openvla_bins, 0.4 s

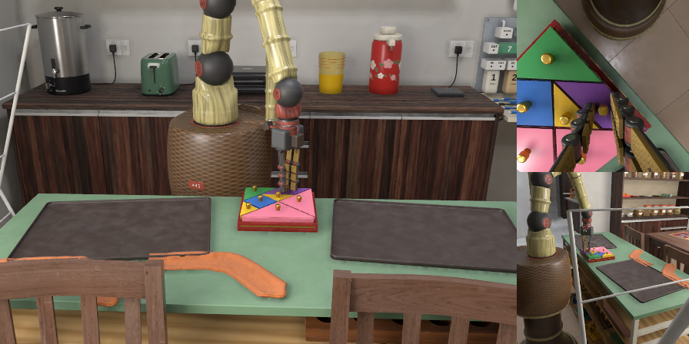R 85 37 1606, 0 93 36, 67 -27 69, 22. Base. Camera 675, 0 -93 -36

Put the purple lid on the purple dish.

123 89 111 128 129 129 140 128 128 128
